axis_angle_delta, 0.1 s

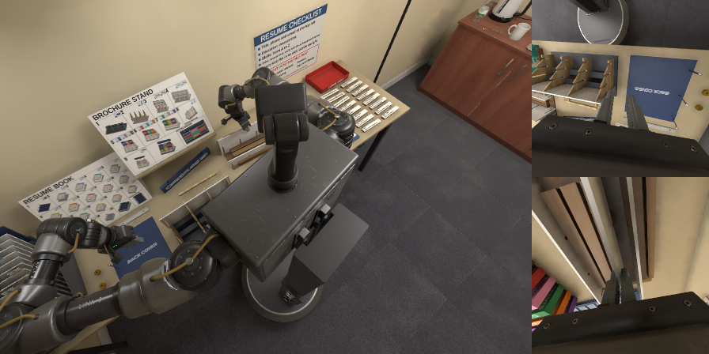R 601 -346 123, -7 -25 -96, 97 -26 0, 5. L 409 392 279, -6 -25 -97, 32 91 -26, 22. Base. Camera -118 210 1184, 35 -33 -87, -72 -69 -3

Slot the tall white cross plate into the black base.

right position: -0.3 -1.3 0.1; gripper: 0.0
left position: 0.0 0.0 0.0
base: 0.0 0.0 0.0
